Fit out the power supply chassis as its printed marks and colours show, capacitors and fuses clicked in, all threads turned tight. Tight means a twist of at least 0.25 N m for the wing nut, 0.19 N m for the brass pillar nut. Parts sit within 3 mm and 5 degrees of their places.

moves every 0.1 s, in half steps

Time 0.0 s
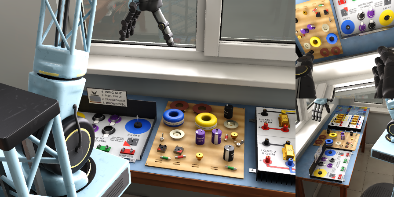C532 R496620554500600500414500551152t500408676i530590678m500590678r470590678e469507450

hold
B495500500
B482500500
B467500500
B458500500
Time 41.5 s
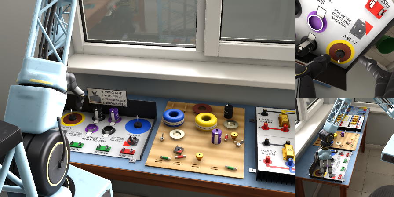C532 R411693552497599514404501474080t500448678i530624657m500551681r470624657e450535479

Rt500460498m500539498
Rt500472496m500527496
Rt500484496
hold
hold
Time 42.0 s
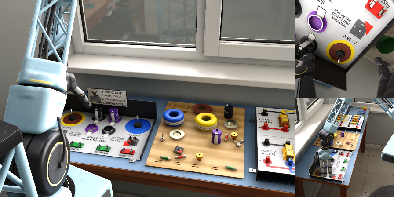C532 R411693552497599514404501474152t500408677i530624657m500590678r470624657e450535479

R500478500t500501500m500499500
R506452497500506500500t500505500m500495500
R526430487498526500500t500508500m500492500
R549424476496550500500t500510499m500490499
R573446464494574499500t500510499m500490499
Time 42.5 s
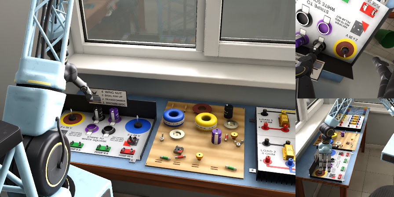C532 R416680549500599514400501493142t500416677i530624657m500581678r470624657e450527469

R590474456492592501500t500509499m500490500
R594494453492598501500t500507499m500490500
R596498453492598501500t500506500m500489500
R596498453494598503500t500506500m500489500
R598500453493598505500t500507500m500489500
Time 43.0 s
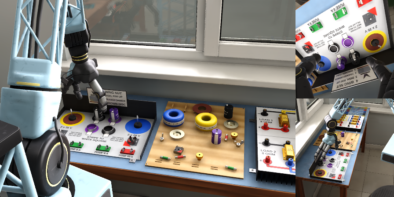C532 R441676536506600504434501575115t500427676i530624657m500565678r470624657e449519460

R598500453495598505500t500508500m500489500
R596500451495598505500t500508500m500488500
R596500451497598508500t500509500m500488500
R600500453499598506500t500509500m500488495
R598500451501598506500t500509500m500488490
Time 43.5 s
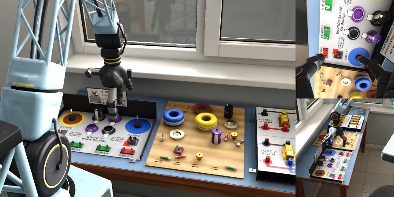C532 R468676523499600499522501598086t500438676i530624657m500547677r470624657e455517454

R596500451503596506500t500509500m500489486
R598500451504596504500t500509500m500490487
R596500451504598504500t500509499m500491492
R594498451506598503500t500510494m500497496
R596498451506596501500t500511489m500498498
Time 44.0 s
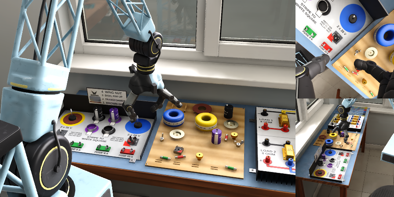C532 R495676510495600506592502539057t500451675i530624657m500532661r470624657e461515448

R595502449506596501500t500511485m500499499
R594510453508596499500t500510486
R586532456506586497500t500508493
R569554464504570496500t500500503i500498502m500496499r500497502
R539560480502542498500t500495505i500501500m500499500r500501500
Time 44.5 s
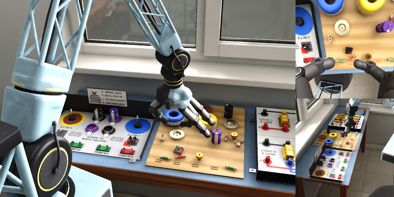C532 R519683499503599513591502458042t500465659i530624657m500530660r470624658e468517449

R513550491500514498500t500499499
R500528498t500503496
R498508500500500498500t500505496
Rt500499499
Rt500502498i500499500m500497499r500497503
